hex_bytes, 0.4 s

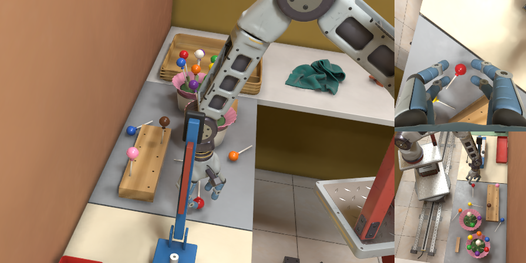R 106 831 931, 12 99 11, -87 16 -47, 41, tips 18 -29 147, 18 28 147, -18 29 147, -18 -29 147. Base. Camera 896, 6 56 83, 99 -11 0

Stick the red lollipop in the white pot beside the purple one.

8117FE88C800800800ABB800800800800800800800800800800800800800800800
